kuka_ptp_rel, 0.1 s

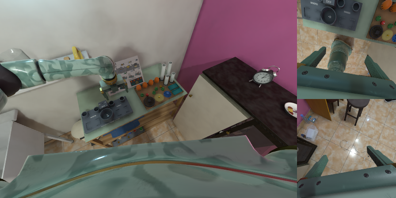R joints -32 5 9 39 143 38 126, -203 -391 818, -41 -35 -84, -84 49 21, 110. L joints 79 31 -103 92 105 -86 111, 443 149 1196, -1 0 -100, 38 -92 0, 110. Torso joints 675. Base. Head -5 58. Camera 80 -5 1699, 53 -5 -85, -9 -100 0

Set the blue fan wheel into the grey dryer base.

R: PTP_REL {A1 -0.01, A2 -0.03, A3 0.02, A4 -0.11, A5 -0.12, A6 -0.17, A7 0.22}
L: PTP_REL {A1 0.04, A2 0.17, A3 -0.03, A4 0.33, A5 -0.10, A6 0.02, A7 0.17}
SET_base({forward 13.6, left -9.8, turn_left -1.26})
